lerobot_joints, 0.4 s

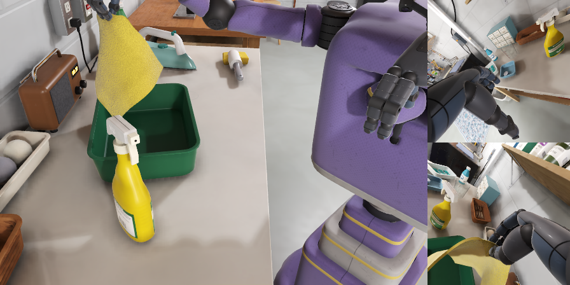R joints 95 56 -29 62 65 -96 -14, 561 -540 375, 14 2 -99, 98 15 14, 2, tips 15 22 105, 26 40 107, 7 40 107. L joints 123 23 -79 108 -97 99 -96, 449 54 340, 0 0 -100, -100 0 0, 83, tips 17 11 104, 26 -92 107, 7 -92 107. Torso joints 337. Camera 931 185 591, -57 -58 -58, -72 69 1
{"right_j1.pos": 94.9, "right_j2.pos": 55.9, "right_j3.pos": -28.8, "right_j4.pos": 62.1, "right_j5.pos": 65.3, "right_j6.pos": -96.0, "right_j7.pos": -14.0, "right_grip.pos": 3, "right_thumb_x.pos": 14.8, "right_thumb_y.pos": 22.5, "right_thumb_z.pos": 105.4, "right_index_x.pos": 26.3, "right_index_y.pos": 40.3, "right_index_z.pos": 106.5, "right_middle_x.pos": 7.2, "right_middle_y.pos": 40.3, "right_middle_z.pos": 106.5, "left_j1.pos": 122.9, "left_j2.pos": 23.3, "left_j3.pos": -79.3, "left_j4.pos": 108.4, "left_j5.pos": -96.9, "left_j6.pos": 99.2, "left_j7.pos": -96.4, "left_grip.pos": 100, "left_thumb_x.pos": 16.8, "left_thumb_y.pos": 10.8, "left_thumb_z.pos": 104.2, "left_index_x.pos": 26.3, "left_index_y.pos": -91.8, "left_index_z.pos": 106.6, "left_middle_x.pos": 7.2, "left_middle_y.pos": -91.8, "left_middle_z.pos": 106.6, "t1.pos": 336.9}

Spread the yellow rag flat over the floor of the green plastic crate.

{"right_j1.pos": 91.5, "right_j2.pos": 60.5, "right_j3.pos": -31.0, "right_j4.pos": 73.7, "right_j5.pos": 58.3, "right_j6.pos": -95.3, "right_j7.pos": 5.9, "right_grip.pos": 0, "right_thumb_x.pos": 17.8, "right_thumb_y.pos": 36.0, "right_thumb_z.pos": 102.4, "right_index_x.pos": 26.3, "right_index_y.pos": 31.4, "right_index_z.pos": 101.8, "right_middle_x.pos": 7.2, "right_middle_y.pos": 35.4, "right_middle_z.pos": 103.8, "left_j1.pos": 123.0, "left_j2.pos": 23.3, "left_j3.pos": -79.2, "left_j4.pos": 108.3, "left_j5.pos": -96.8, "left_j6.pos": 99.3, "left_j7.pos": -96.4, "left_grip.pos": 100, "left_thumb_x.pos": 16.7, "left_thumb_y.pos": 10.8, "left_thumb_z.pos": 104.2, "left_index_x.pos": 26.3, "left_index_y.pos": -91.8, "left_index_z.pos": 106.6, "left_middle_x.pos": 7.2, "left_middle_y.pos": -91.8, "left_middle_z.pos": 106.6, "t1.pos": 336.1}
